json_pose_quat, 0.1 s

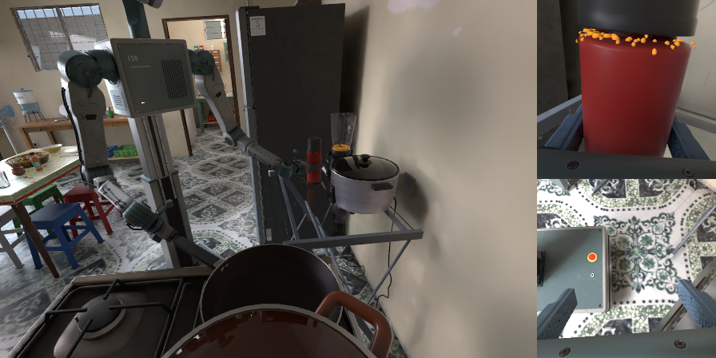R 358 -173 816, 1 53 -85, 100 3 3, 110. L 460 636 891, 27 96 -10, 96 -27 -1, 73. Camera 1173 -497 1422, -63 65 -42, 74 67 -6
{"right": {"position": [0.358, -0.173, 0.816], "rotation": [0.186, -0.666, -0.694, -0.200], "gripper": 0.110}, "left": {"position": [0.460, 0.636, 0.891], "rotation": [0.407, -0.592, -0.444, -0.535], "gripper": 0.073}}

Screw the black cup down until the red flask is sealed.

{"right": {"position": [0.358, -0.174, 0.816], "rotation": [0.187, -0.666, -0.694, -0.201]}, "left": {"position": [0.460, 0.637, 0.882], "rotation": [0.409, -0.590, -0.445, -0.535], "gripper": 0.064}}
